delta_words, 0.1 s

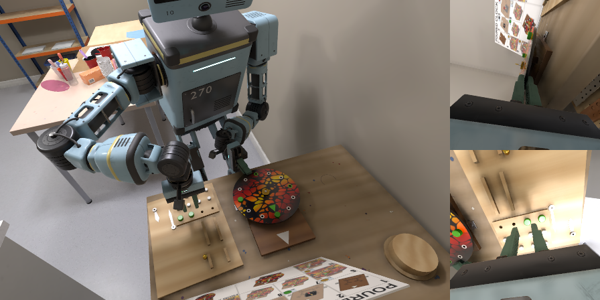R -157 615 402, 1 100 0, -95 1 -31, 27. L 32 651 555, 44 0 -90, -1 100 0, 6. Base. Camera 685, -5 69 72, 100 8 0

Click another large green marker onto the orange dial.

R left 5 down 15 near 2 tipaway 0 L down 1 tipaway 0 close 6 B500500500
